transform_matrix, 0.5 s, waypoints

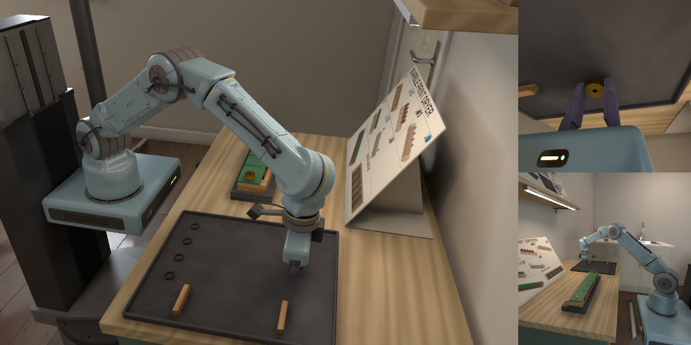R 627 -294 26, 0 0 -100, -1 100 0, 26. Base. Camera 655 -872 575, -16 84 -53, 98 20 2
matrix: -1.000 -0.009 0.004 0.627 -0.009 1.000 0.003 -0.294 -0.004 0.003 -1.000 0.026; gripper: 0.026
base: 0.000 0.000 0.000

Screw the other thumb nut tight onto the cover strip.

matrix: -0.991 -0.132 0.005 0.622 -0.132 0.991 0.003 -0.278 -0.006 0.003 -1.000 0.095; gripper: 0.018
